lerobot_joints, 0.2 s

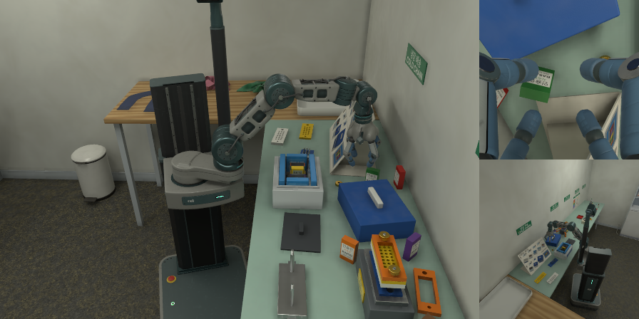R joints -58 -22 36 66 -6 72 -108, 214 632 1005, -2 9 -100, -97 -24 -1, 63, tips 0 -41 158, 42 0 158, 0 41 157, -42 0 158. Torso joints 592. Base. Camera 1384 -17 1789, -85 14 -52, 19 98 -5
{"j1.pos": -58.4, "j2.pos": -22.0, "j3.pos": 36.3, "j4.pos": 66.5, "j5.pos": -5.7, "j6.pos": 71.9, "j7.pos": -108.3, "grip.pos": 39, "thumb_x.pos": 0.0, "thumb_y.pos": -41.2, "thumb_z.pos": 157.5, "index_x.pos": 41.6, "index_y.pos": 0.0, "index_z.pos": 157.7, "middle_x.pos": 0.0, "middle_y.pos": 40.9, "middle_z.pos": 157.5, "ring_x.pos": -41.7, "ring_y.pos": 0.0, "ring_z.pos": 157.5, "t1.pos": 592.4, "forward.pos": 0.0, "left.pos": 0.0, "turn_left.pos": 0.0}

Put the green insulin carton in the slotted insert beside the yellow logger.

{"j1.pos": -60.5, "j2.pos": -20.5, "j3.pos": 42.6, "j4.pos": 56.7, "j5.pos": -6.9, "j6.pos": 74.8, "j7.pos": -119.5, "grip.pos": 40, "thumb_x.pos": 0.0, "thumb_y.pos": -42.0, "thumb_z.pos": 158.1, "index_x.pos": 41.8, "index_y.pos": 0.0, "index_z.pos": 158.2, "middle_x.pos": 0.0, "middle_y.pos": 41.3, "middle_z.pos": 157.6, "ring_x.pos": -42.0, "ring_y.pos": 0.0, "ring_z.pos": 157.8, "t1.pos": 592.4, "forward.pos": 0.0, "left.pos": 0.0, "turn_left.pos": 0.0}
